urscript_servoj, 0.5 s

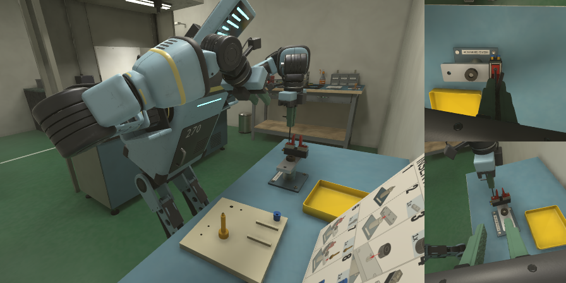R joints 131 62 -76 124 -57 57 -18, 409 -117 326, 17 78 -61, 99 -15 7, 28. L joints 144 29 -103 106 -67 86 57, 449 106 206, 1 1 -100, 29 96 1, 3. Torso joints 417. Base. Camera 625 -714 434, -51 79 -34, 85 53 -4
servoj([2.2856, 1.0797, -1.3235, 2.1616, -0.9923, 0.9894, -0.3163]) # right
rq_move(190) # right
servoj([2.5129, 0.5116, -1.7933, 1.8560, -1.1635, 1.4936, 0.9873]) # left
rq_move(247) # left
set_torso([0.417])
set_base([0.000, 0.000, 0.0000])

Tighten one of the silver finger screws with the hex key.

servoj([2.6297, 0.4830, -1.9380, 1.8560, -1.0771, 1.3931, 2.0820]) # left
rq_move(255) # left
